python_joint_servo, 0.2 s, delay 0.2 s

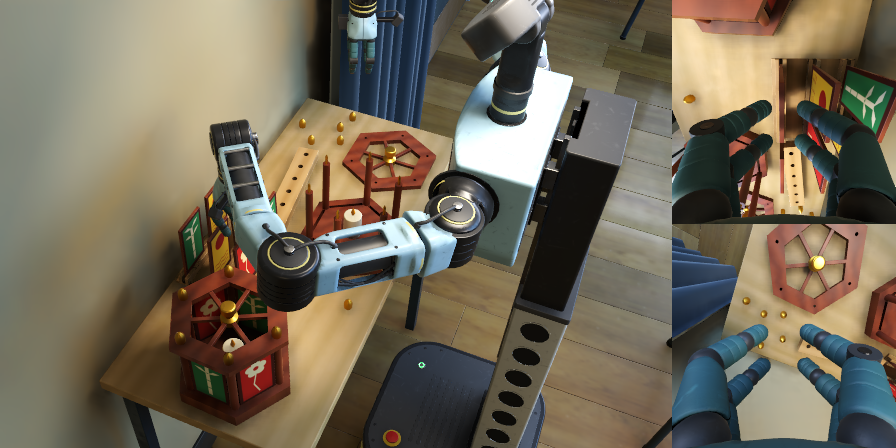R joints 120 69 -110 107 -77 94 101, 443 -321 245, 0 1 -100, -43 90 1, 28, tips 19 -22 131, 19 22 131, -19 21 131, -19 -22 131. L joints 94 51 -91 102 -87 92 51, 479 210 188, 0 0 -100, 100 0 0, 22, tips 18 19 131, 19 -19 131, -19 -19 131, -19 19 131. Torso joints 696. Base. Camera -65 1085 1285, 25 -64 -73, -92 -39 2
right.servo_j([2.090, 1.203, -1.918, 1.876, -1.352, 1.646, 1.771])
right.gripper.move(0.028)
right.move_thumb(0.019, -0.022, 0.131)
right.move_index(0.019, 0.022, 0.131)
right.move_middle(-0.019, 0.021, 0.131)
right.move_ring(-0.019, -0.022, 0.131)
left.servo_j([1.649, 0.885, -1.588, 1.784, -1.515, 1.603, 0.896])
left.gripper.move(0.022)
left.move_thumb(0.018, 0.019, 0.131)
left.move_index(0.019, -0.019, 0.131)
left.move_middle(-0.019, -0.019, 0.131)
left.move_ring(-0.019, 0.019, 0.131)
torso.move(0.696)
base.move(0.000, 0.000, 0.000)

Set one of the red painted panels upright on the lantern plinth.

right.servo_j([2.091, 1.205, -1.919, 1.875, -1.357, 1.648, 1.769])
right.move_thumb(0.019, -0.022, 0.132)
right.move_ring(-0.019, -0.021, 0.130)
left.servo_j([1.623, 0.886, -1.603, 1.795, -1.538, 1.573, 0.905])
left.gripper.move(0.021)
left.move_thumb(0.018, 0.017, 0.131)
left.move_index(0.019, -0.016, 0.131)
left.move_middle(-0.019, -0.017, 0.131)
left.move_ring(-0.019, 0.017, 0.131)
